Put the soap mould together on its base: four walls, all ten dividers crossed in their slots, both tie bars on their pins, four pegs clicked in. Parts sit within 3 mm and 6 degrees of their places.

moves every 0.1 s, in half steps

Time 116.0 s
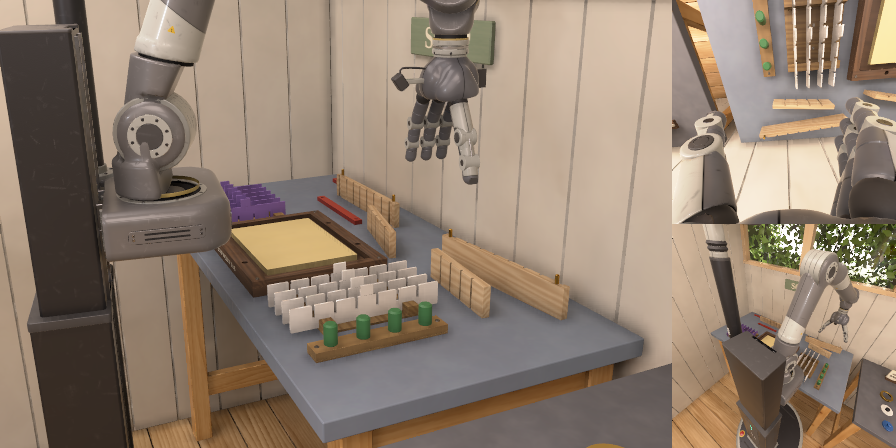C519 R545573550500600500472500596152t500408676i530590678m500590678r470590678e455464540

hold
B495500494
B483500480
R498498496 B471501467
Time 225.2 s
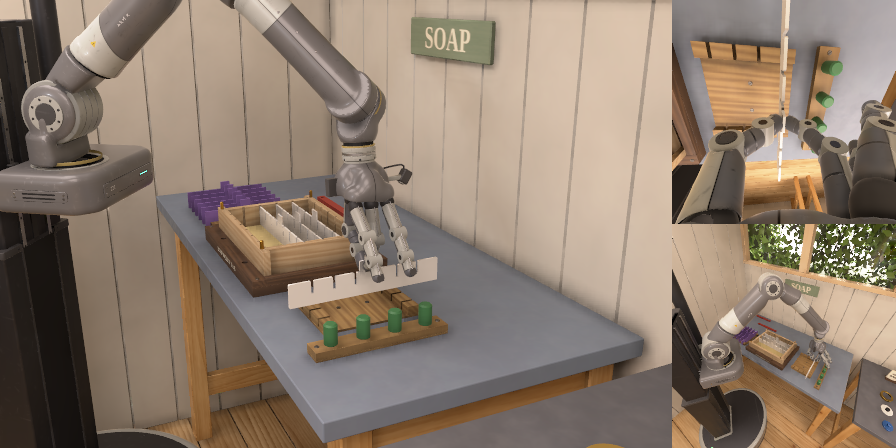C519 R509614547505599490542488410000t500487675i530608670m500509678r470607670e433488582

R473406538499480502500i500499501r500492505
R460424560499468502500i500496502r500492504
R447450578501456503500r500493503
R437476591501448503500
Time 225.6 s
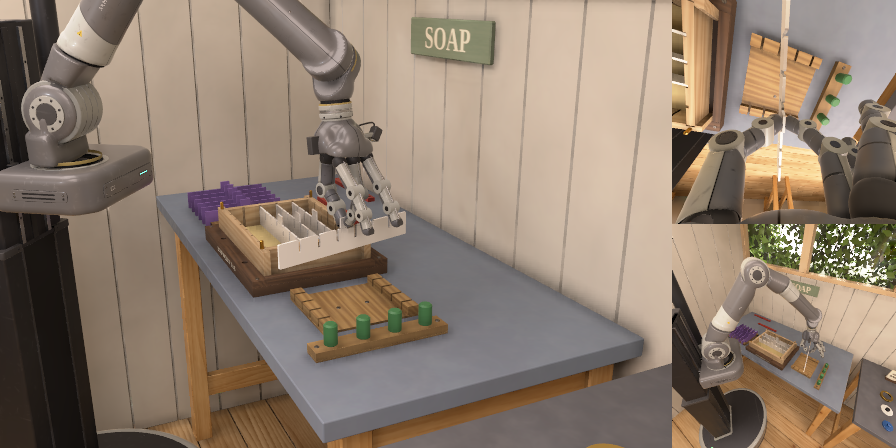C519 R499600561508599491565488425000t500487675i530604672m500509678r470597675e418475587

R433492598502444501500i500496502r500496502
R429498600502444501500i500495502r500498501
R430500598499444502500
R430500598499444502500i500496502
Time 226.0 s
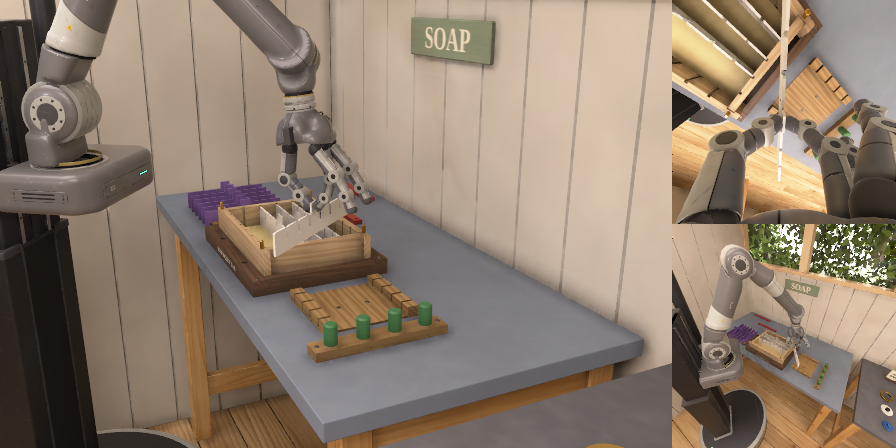C519 R486599581511599494588488455000t500487675i530599674m500509678r470595676e403467592

R431500601502444501500i500495502
R429500600502444501500
R430500598501444503500
R432502599501444503500
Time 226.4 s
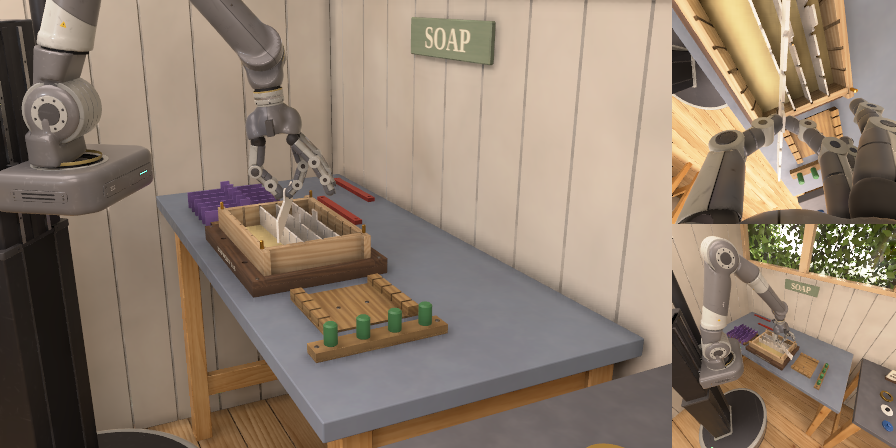C519 R468600606512599499599488502000t500487675i530594676m500509678r470595676e391462596

R434508596502446501500
R441522584502452501500
R453532568502462501500
R470532547502474501500
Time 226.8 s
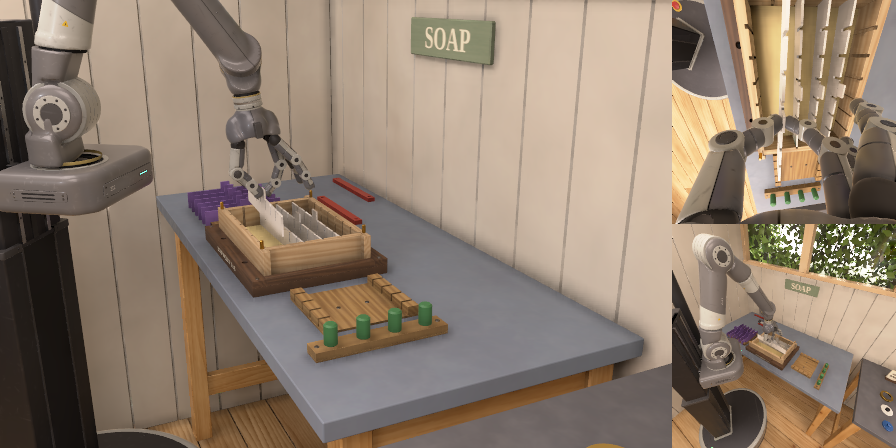C519 R456605623512599503593488535000t500487675i530594676m500509678r470595676e387461599

R481522528502484501500
R490512513
hold
hold
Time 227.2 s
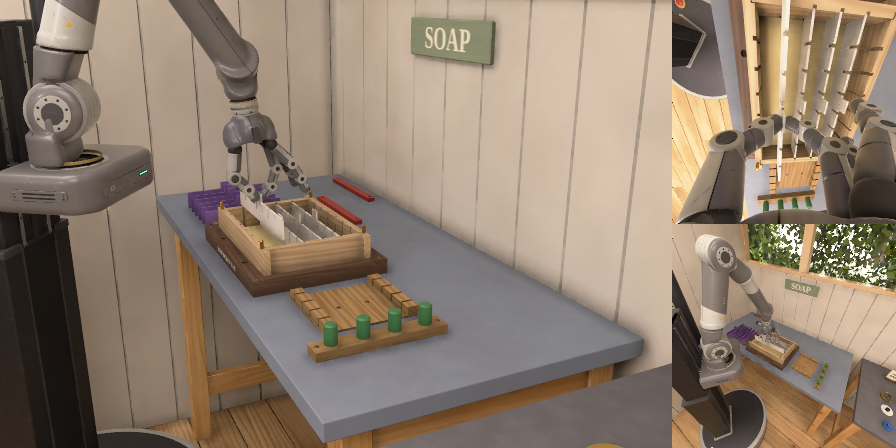C519 R455607626511599504591488540000t500487675i530594676m500509678r470595676e389462599

R501498498502500501500
hold
hold
R503502502502500501500
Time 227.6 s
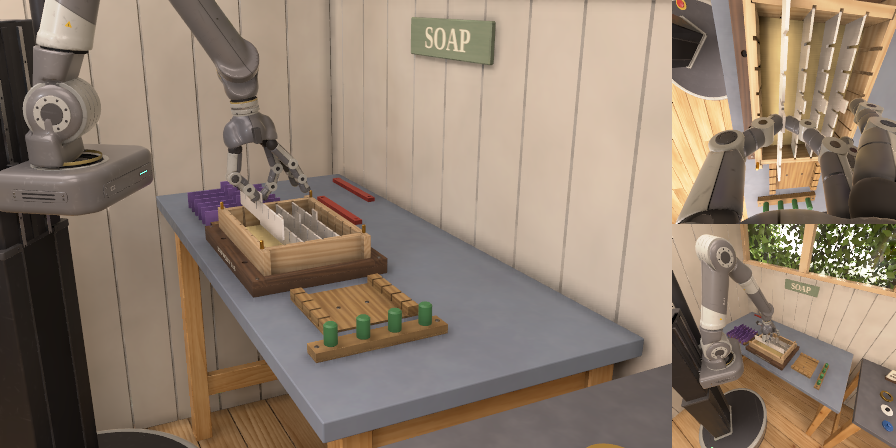C519 R455607625511599505591488540000t500487675i530594676m500509678r470595676e389462599

R505506503503500502500
R503510502
R500512500
R500510496
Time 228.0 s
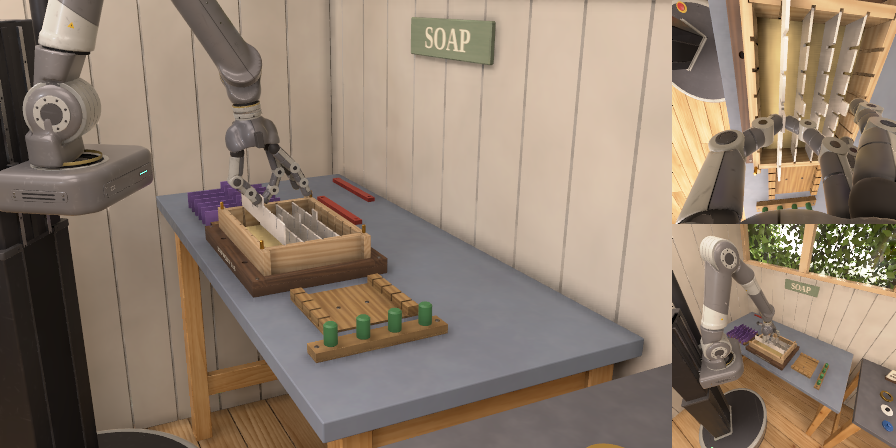C519 R455609626510599507591488540000t500487675i530594676m500509678r470595676e392463599

R501506494
R502508497
R499512502497500498500
R498510503
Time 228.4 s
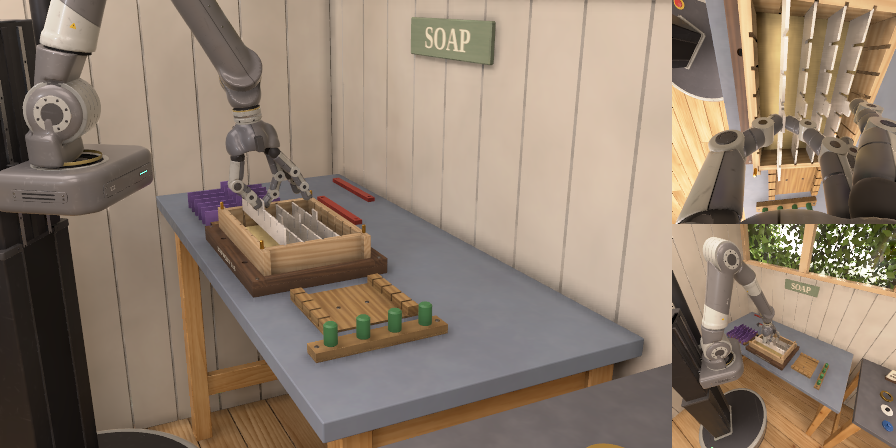C519 R455612625510599505591488540000t500487675i530594676m500509678r470595676e394463599

hold
hold
hold
R500510500
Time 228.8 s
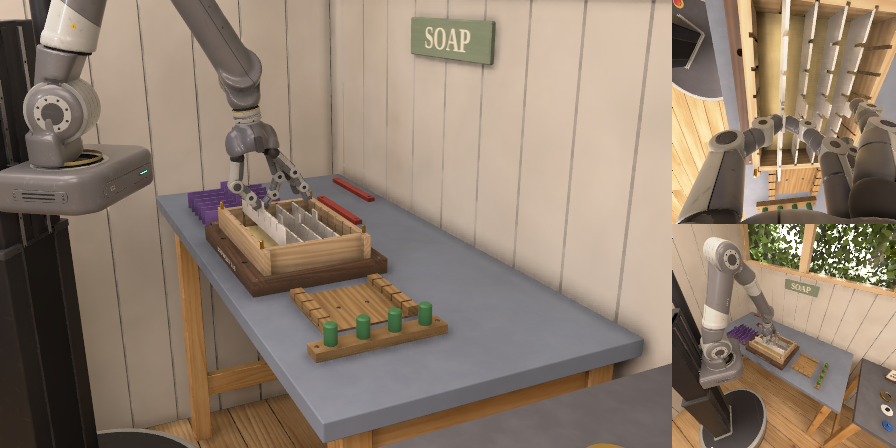C519 R455612625511599505591488540000t500487675i530594676m500509678r470595676e394463600

R500522500
R500534500
R500540500
R500534500
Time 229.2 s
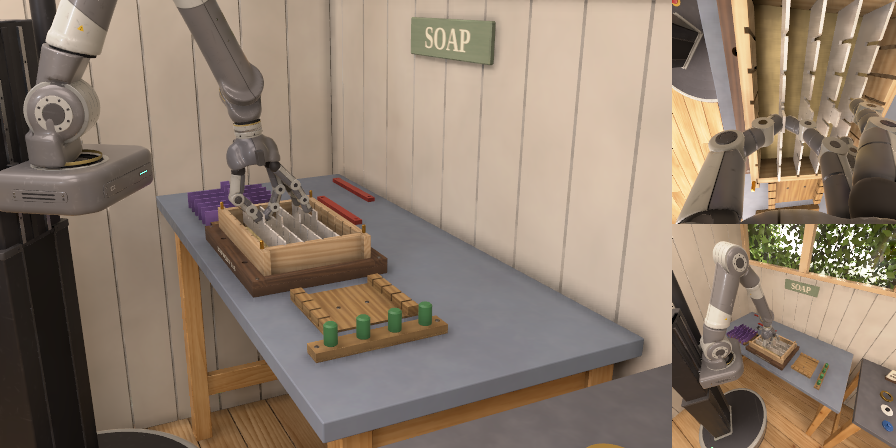C519 R455620625510599505591489540000t500487675i530594676m500509678r470595676e401466601

R500522500
Rm500481491
R498502499
hold
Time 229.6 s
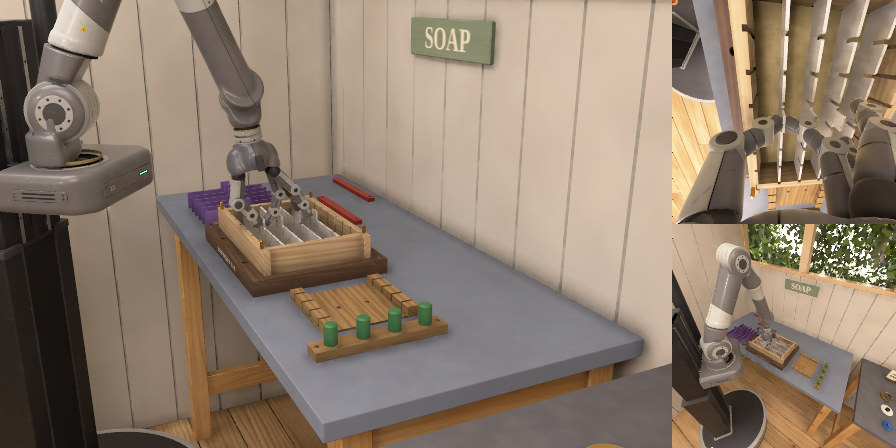C519 R455622626511599505591488540000t500487675i530594676m500509678r470595676e404467602

R500500500
Rt500510496m500485494
Rt500503499m500495498
Rt500499500m500501500
R500498500t500498500m500502500
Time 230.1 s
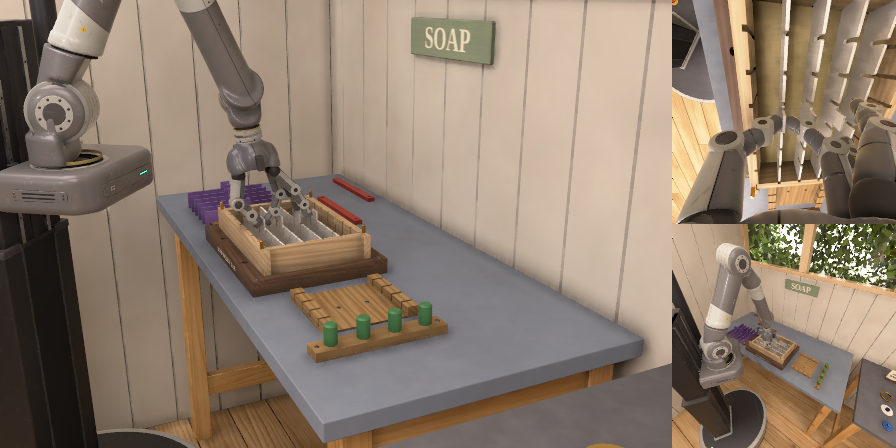C519 R455622626511599505591488540001t500486675i530594676m500511678r470595676e404467602

R500496500t500496500m500503500
R499484502t500496500m500503500
R498470508500494500500t500495500i500514493m500506500r500514493
R493458524500482500500t500497500i500517491r500520489
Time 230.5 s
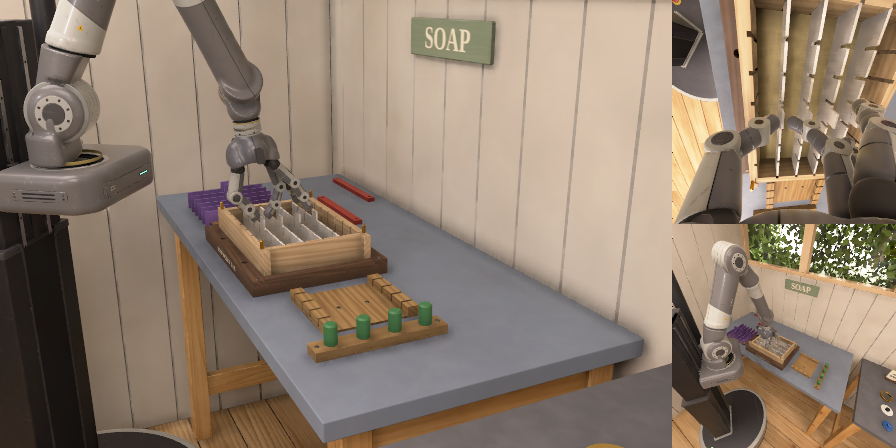C519 R455617627511599505589488543010t500482676i530601673m500515678r470602673e400466601

R489452542500470500500i500517490r500522486
R483468564500454500500t500499500i500516489r500515489
R479488583500442500500i500514490r500511491
R476498595499434502500i500511492
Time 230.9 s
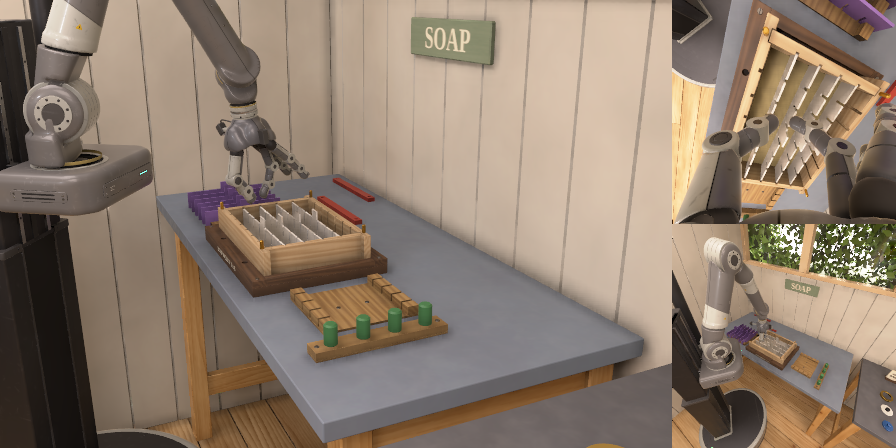C519 R451611643508599509567488574014t500481676i530621660m500518678r470621660e395464602

R473500598499430502500r500504497
R472500599500428500500r500502498
R473500600502430501500i500502498r500501499
R475502601502430501500i500502498
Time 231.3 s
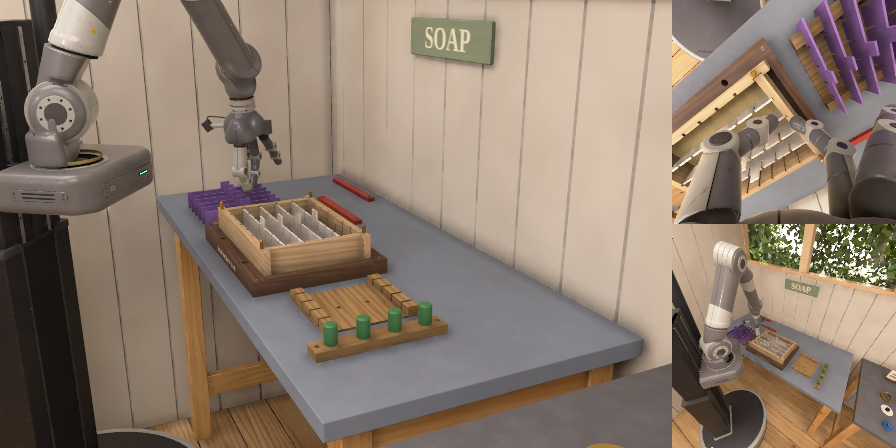C519 R445611665502599511518489598014t500480676i530623659m500518678r470624657e402467606

R476504600502430501500
R475518594500434500500
R476536584500442500500i500503497
R483560564502456501500
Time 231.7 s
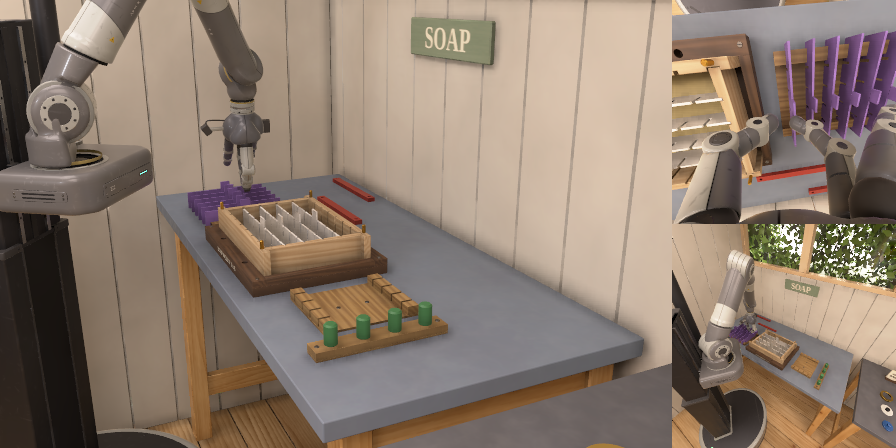C519 R439617685497599510470490595014t500480676i530623659m500518678r470624657e414474615

R489574542503470499500
R495562520503484499500
R499538506
R499518497
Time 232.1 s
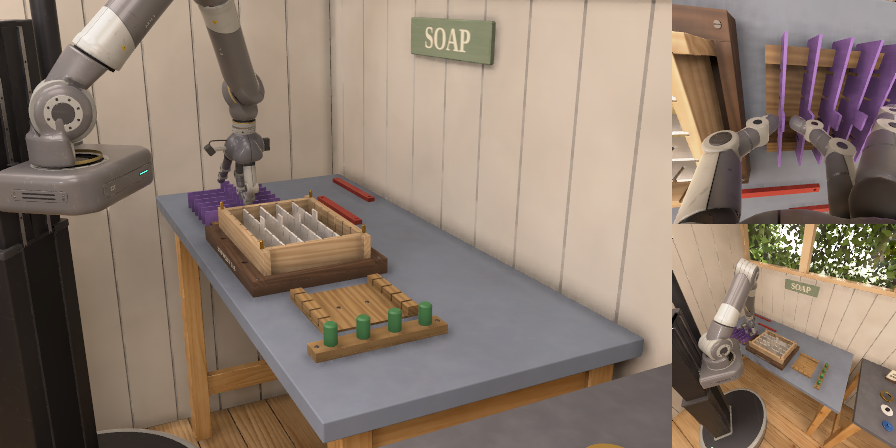C519 R438628689495599510460489591014t500480676i530622659m500518678r470624657e423483623

hold
hold
hold
Rt500504500i500502498m500495500
hold
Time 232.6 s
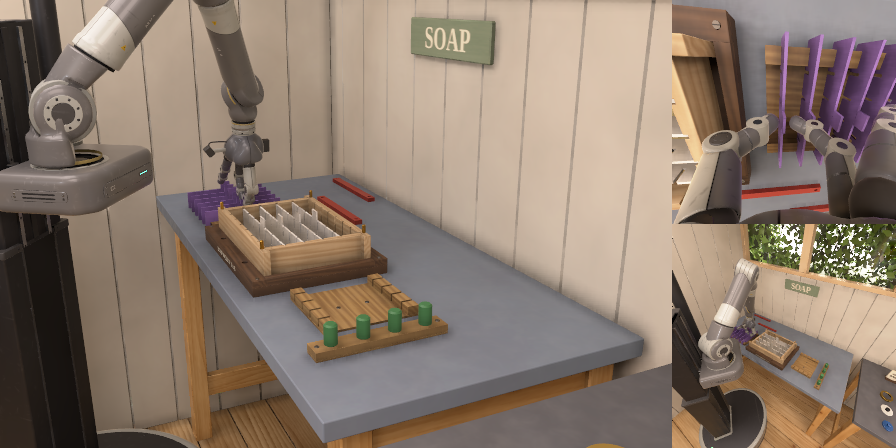C519 R438629689496599510461489591013t500481676i530622659m500517678r470624657e423483623

Rt500504500m500495500
Rt500504500m500494500
Rt500504500m500494500
Rt500504500
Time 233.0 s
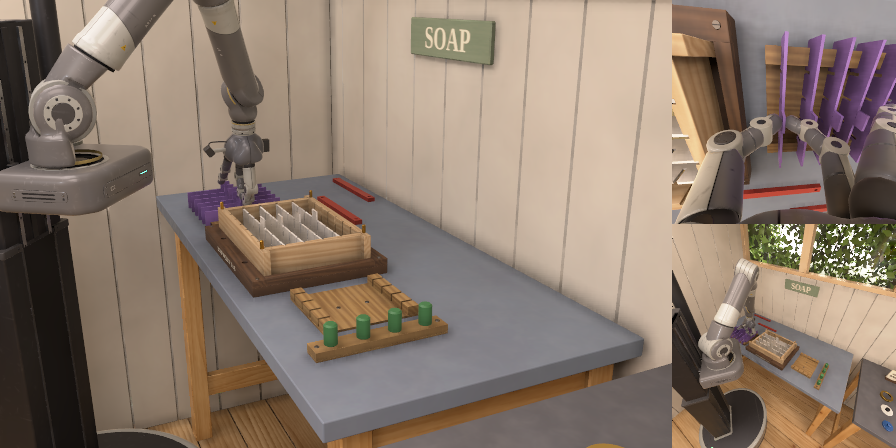C519 R438629689496599510461489591002t500485676i530621660m500511679r470624657e423483623

R500494500t500502499m500496498
R500482500t500506497i500500499m500489494r500495504
R500460500t500511495i500496503m500481490r500493506
R501436498t500512494i500493505m500480490r500492506
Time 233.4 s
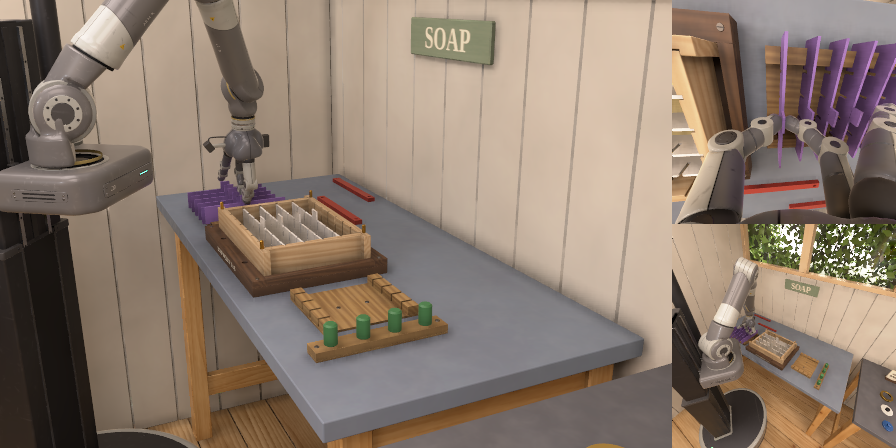C519 R438624689496599511461489591000t500487675i530617663m500509678r470621660e421481621

R506418490t500512495i500494505r500492506
R514408476i500496503r500492506
R528416456r500492505
R540436436i500498501r500492505
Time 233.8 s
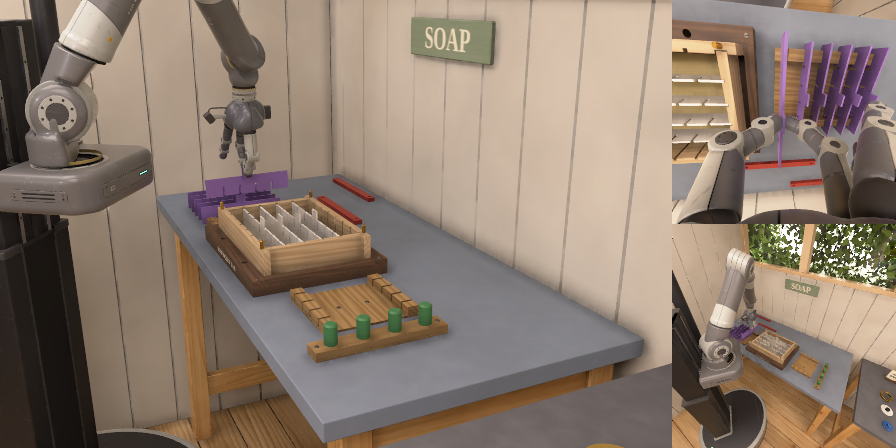C519 R442606684496599511460489591000t500487675i530610669m500509678r470611667e411472610

R551462421r500492505
R560486410r500492505
R557510411i500496502r500492504
R548528422i500495503r500492504
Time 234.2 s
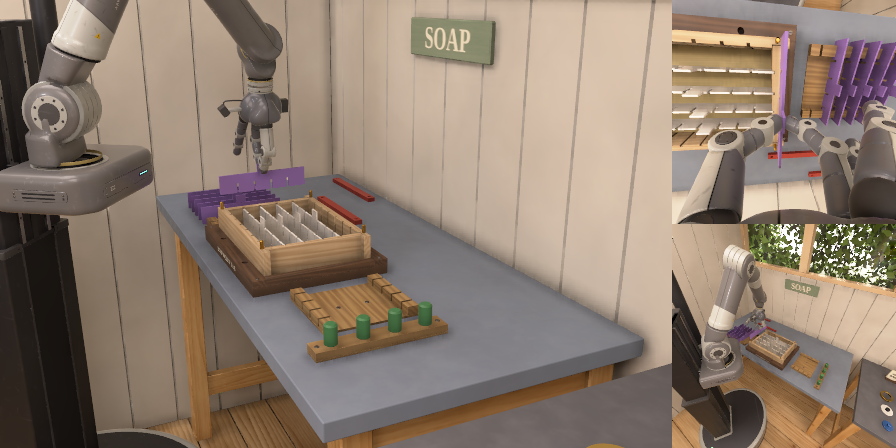C519 R454602665496599511460488591000t500487675i530607670m500509678r470602673e409469599

R535532444i500495503r500493503
R523524465t500512495i500495503
R511514481
R504506493
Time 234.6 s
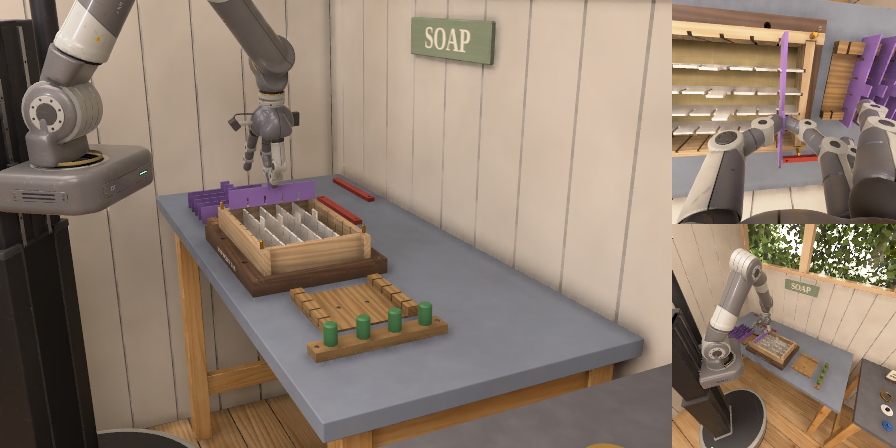C519 R459607656495599511461488591000t500487675i530601674m500509678r470595676e413471596

hold
hold
hold
R500500500502500497500
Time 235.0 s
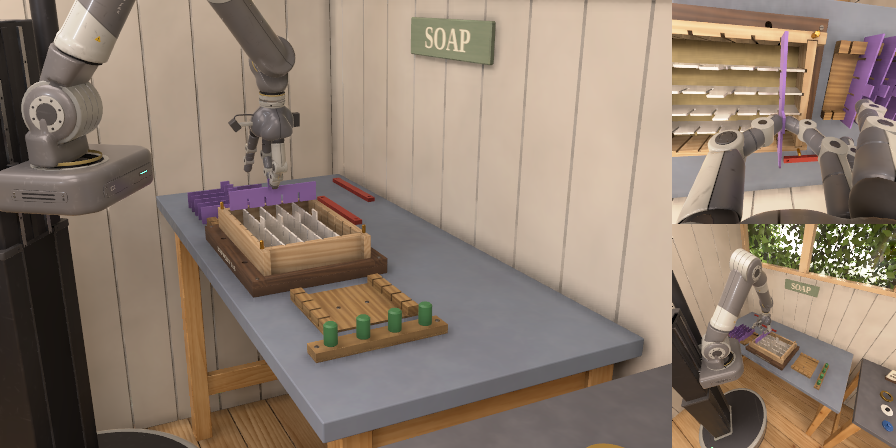C519 R459607656496599510461489591000t500487675i530601674m500509678r470595676e413471596

R499502502503500495500
R497508501500500496500
R498512499
R497510498
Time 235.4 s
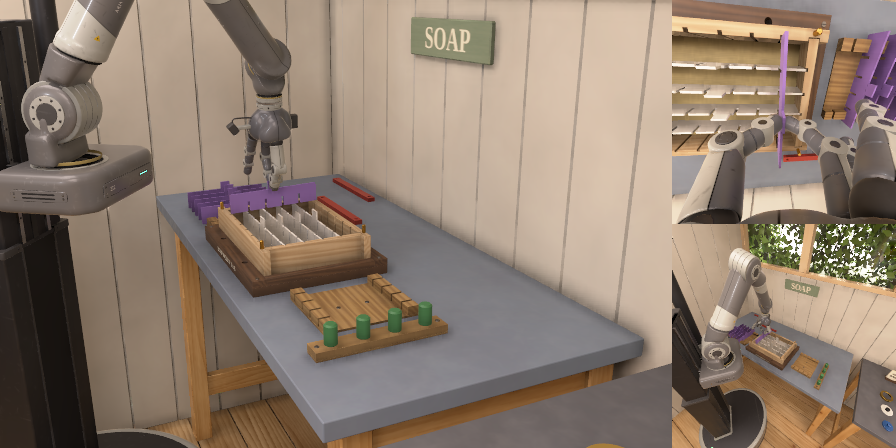C519 R459609656498599511460489591000t500487675i530601674m500509678r470595676e412471596

R495508497
R498510499501500503500
R503512499500500504500
R504510500
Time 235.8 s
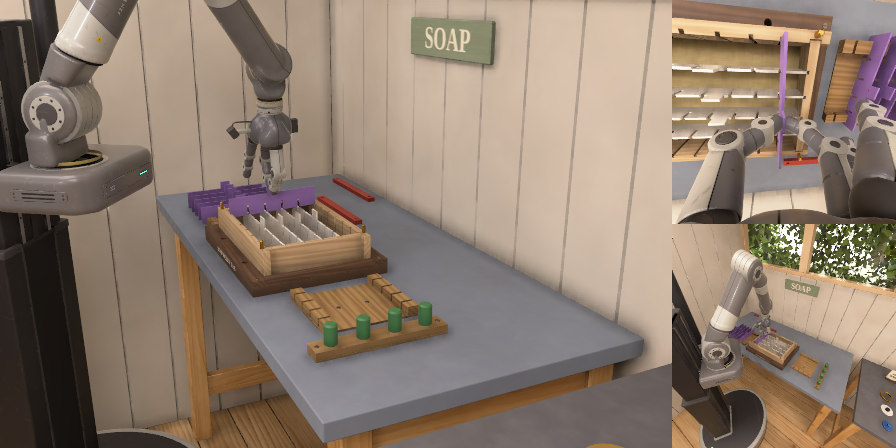C519 R459611656497599511460488591000t500487675i530601674m500509678r470595676e415473596

R500504500
hold
hold
R502510501499500502500
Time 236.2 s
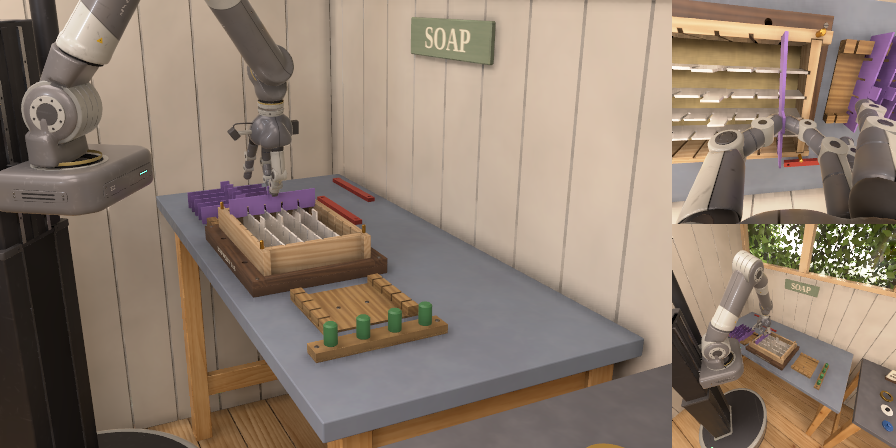C519 R459612656496599511460488591000t500487675i530601674m500509678r470595676e415473596

R502522501
R502534501499500502500
R502540501
R500534500
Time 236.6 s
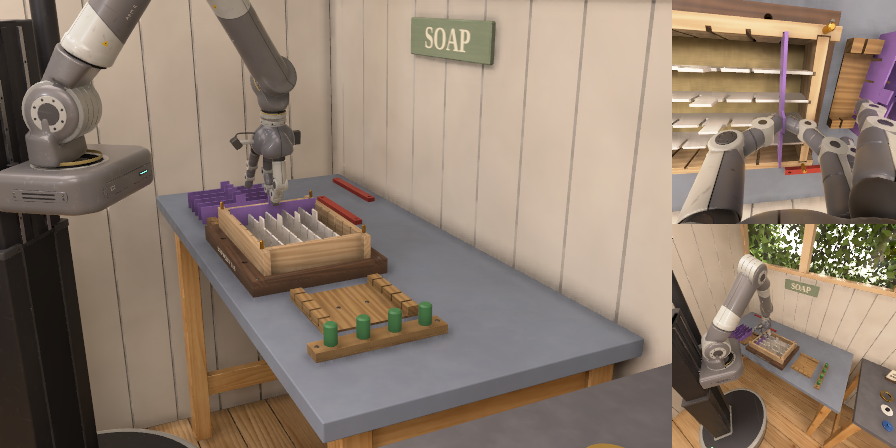C519 R459619656495599510461489591000t500487675i530601674m500509678r470595676e421477598

R500522500
R498510499
hold
hold
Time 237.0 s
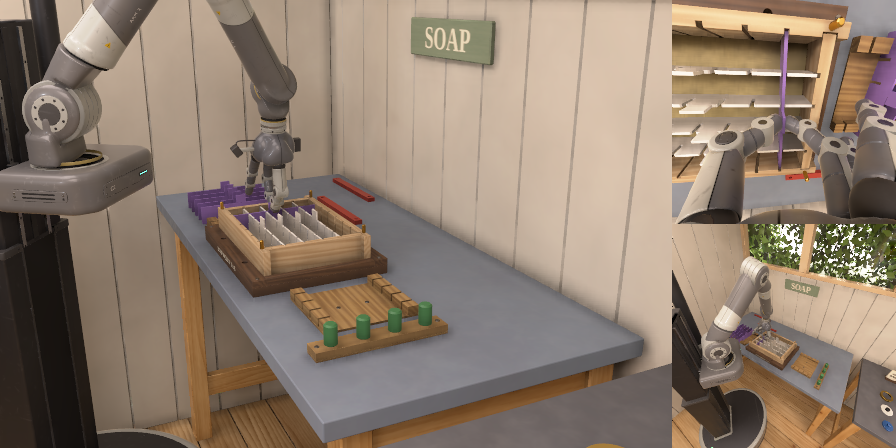C519 R459622656495599510461489591000t500487675i530601674m500509678r470595676e423478599

Rt500509496m500486494
R501498498t500503499m500495498
R501496498t500499500m500501500
R500494500t500498500m500502500
R500486500t500497500m500503500
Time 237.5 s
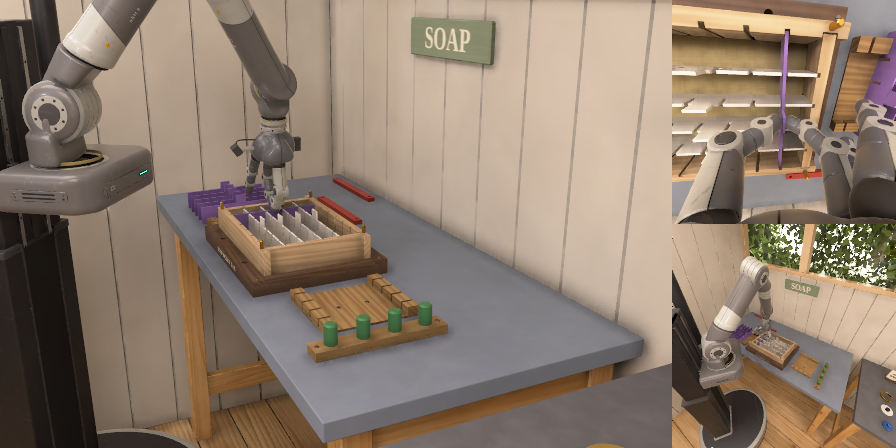C519 R459621656495599510461489591002t500486675i530601674m500511678r470595676e422478598

R499476502t500496500m500503500
R494460510t500494500i500512493m500506500r500513493
R488452521t500497500i500514491r500520489
R476466541i500512492
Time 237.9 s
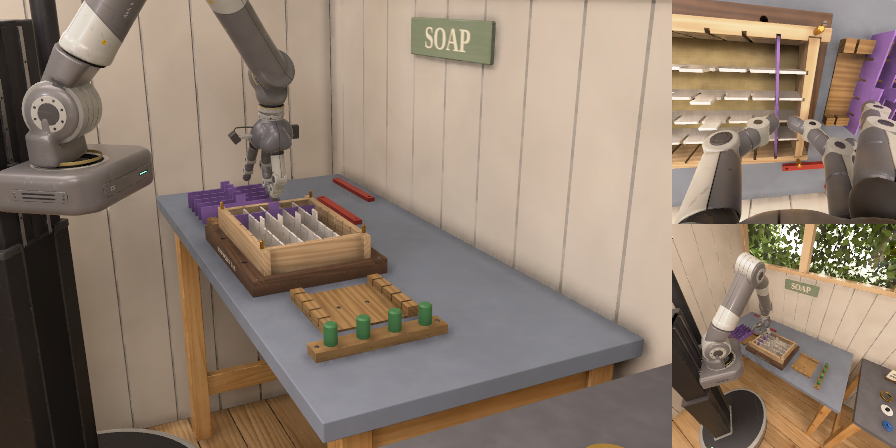C519 R459615658495599510461489591010t500481675i530607671m500515678r470601673e417474598

R464484560i500506496r500517489
R453494579i500513489r500511492
R445498593i500511491r500508493
R439502599r500503497
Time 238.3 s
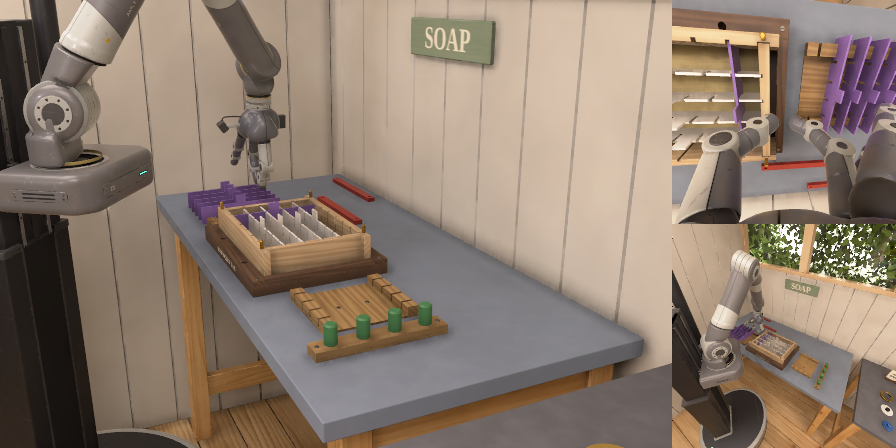C519 R448611675495599510461489591013t500481675i530621660m500517678r470622660e415474607

R440508597i500504497r500504496
R449524586r500503497
R458542571
R469560549i500501499r500503497
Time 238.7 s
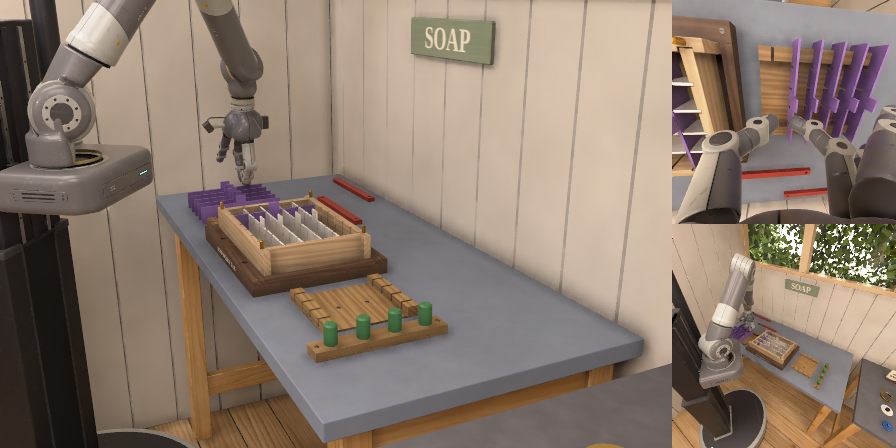C519 R438615693495599510461489591013t500481675i530623658m500517678r470620661e418478621

R482568531501500498500i500502498r500503497
R492554514r500503497
R496534502r500503497
R499516497i500503497r500503497
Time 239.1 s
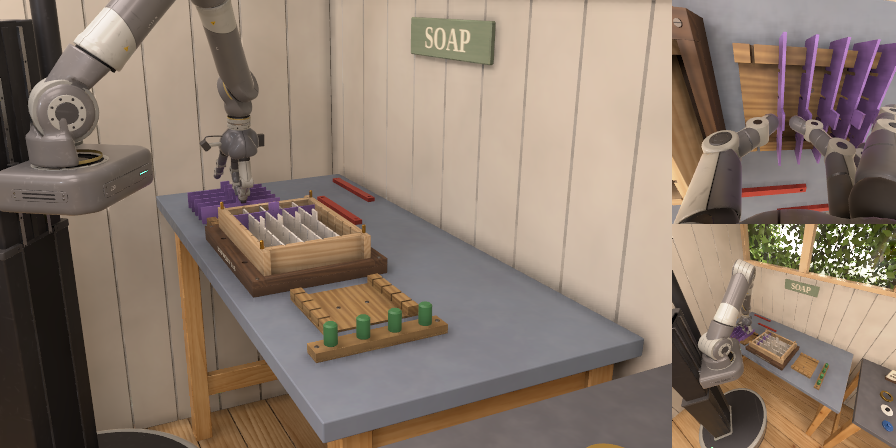C519 R434628699495599509461490591013t500481675i530623659m500517678r470618663e422485629

hold
hold
hold
Rt500504500i500502498m500495500r500509492
hold
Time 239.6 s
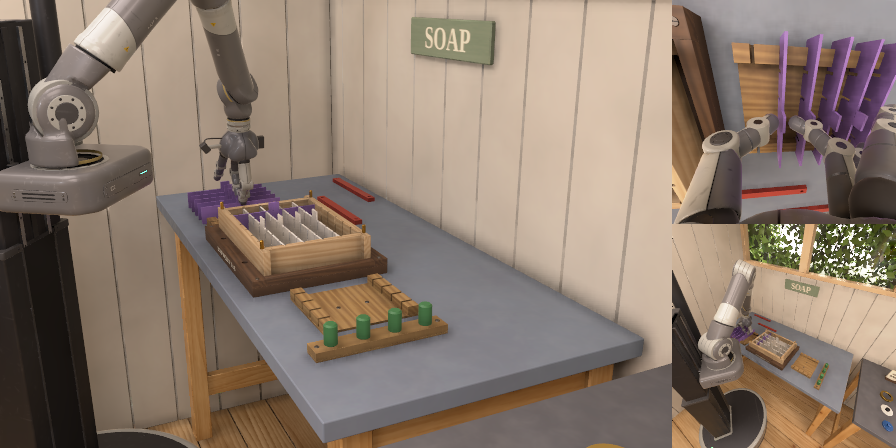C519 R434629699496599510461489591010t500482675i530622659m500515678r470618663e422485629

Rm500495500
Rt500504501m500494500
Rt500504501m500495500
Rt500505500m500495500
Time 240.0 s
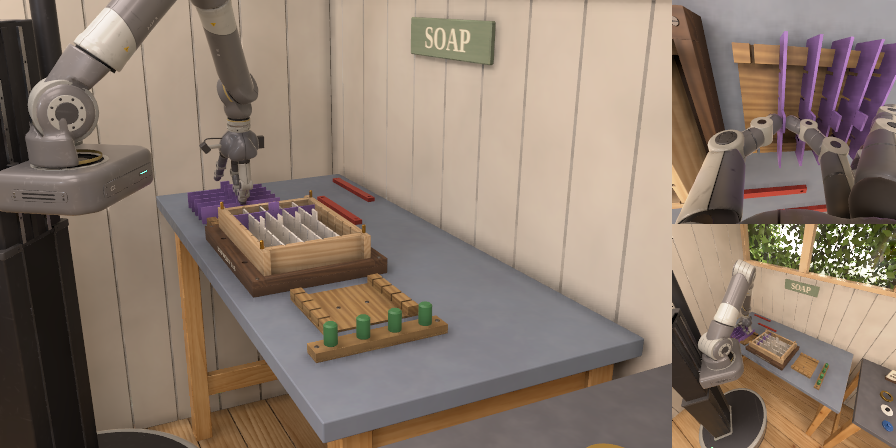C519 R434629699496599510461489591001t500486676i530621660m500511679r470620661e422485629

R500492500t500502499m500496498r500504496
R500480500t500506496i500500499m500488494r500502499
R501456498t500511494i500496503m500481490r500498502
R500428496t500513494i500493505m500480490r500494505
